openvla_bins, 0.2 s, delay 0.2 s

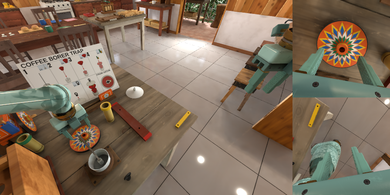R 333 -27 348, 0 70 71, 100 0 0, 44. L -294 147 522, -1 71 70, 66 -52 53, 72. Base. Head 0 45. Camera 546, 0 -71 -71

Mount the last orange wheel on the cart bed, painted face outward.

128 128 128 128 128 128 102 128 138 139 128 128 128 115 128 128 128 128 128
